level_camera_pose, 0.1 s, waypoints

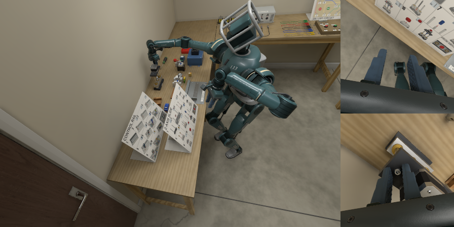R -276 901 1330, 1 100 0, 65 0 -76, 17. L 107 752 670, -30 95 -5, -17 0 99, 35. Base. Camera 1912, -12 76 63, 99 16 0
R431725583501600500565500424017 L527688418470595495483500599035 B500500500

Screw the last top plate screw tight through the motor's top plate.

R432722584500600497575498434017 L527688418469595495483499599035
